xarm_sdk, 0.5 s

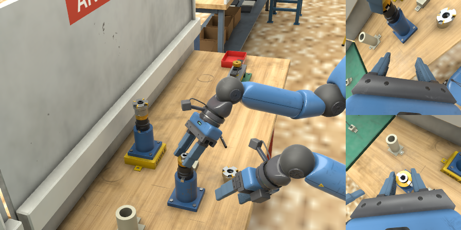R 679 48 157, 54 36 -76, 56 -83 0, 41. L 547 140 110, 63 -24 -74, -76 -41 -51, 68. Camera 563 915 849, 13 -83 -53, -99 -13 -5
right.set_servo_cartesian([678.7, 48.4, 156.7, -179.8, -40.5, 33.7])
right.set_gripper_position(371)
left.set_servo_cartesian([546.6, 139.6, 110.4, -145.7, -26.0, -78.2])
left.set_gripper_position(615)

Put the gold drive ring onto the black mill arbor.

right.set_servo_cartesian([677.9, 48.3, 147.7, -180.2, -40.5, 33.8])
right.set_gripper_position(670)
left.set_servo_cartesian([546.6, 139.6, 110.2, -145.7, -26.0, -78.2])
